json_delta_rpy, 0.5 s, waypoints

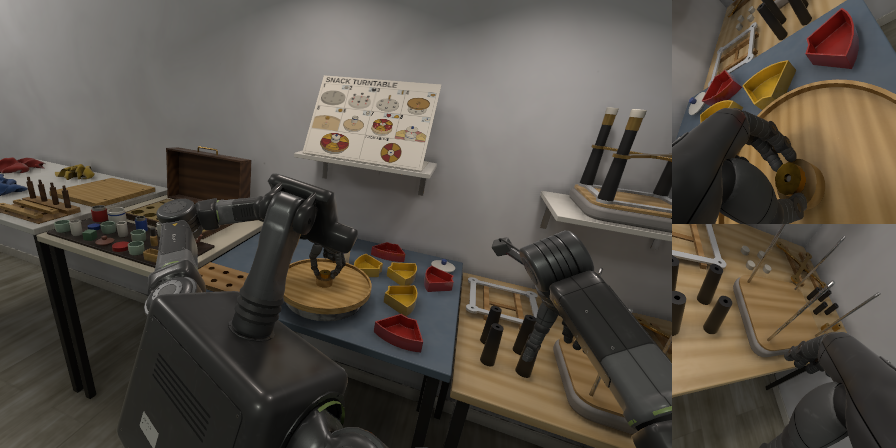R 519 -328 195, 0 0 -100, 92 -39 0, 96, tips 15 -12 123, 21 106 124, 4 106 125, -13 107 122, -28 104 102. L 543 241 86, 0 0 -100, -64 77 0, 31, tips 16 -21 124, 25 -68 125, 5 -67 124, -10 -41 57, -22 -41 52. Base. Camera -129 -358 594, 71 61 -37, 67 -73 8

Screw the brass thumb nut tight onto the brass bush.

{"right": {"position": {"x": 0.4, "y": -0.6, "z": -0.6}, "thumb": {"thumb_x": -0.1, "thumb_y": 0.0, "thumb_z": 0.0}}, "left": {"position": {"x": 1.3, "y": 0.3, "z": -0.2}, "rotation": {"roll": 0.0, "pitch": 0.1, "yaw": 58.0}, "thumb": {"thumb_x": -0.1, "thumb_y": -1.4, "thumb_z": 0.6}, "index": {"index_x": -0.5, "index_y": -1.0, "index_z": 0.0}, "middle": {"middle_x": 0.5, "middle_y": -1.6, "middle_z": 0.5}, "ring": {"ring_x": 0.0, "ring_y": 1.0, "ring_z": 6.0}, "little": {"little_x": 0.4, "little_y": 1.4, "little_z": 5.2}}, "base": {"forward": 0.0, "left": 0.1, "turn_left": 0.0}}
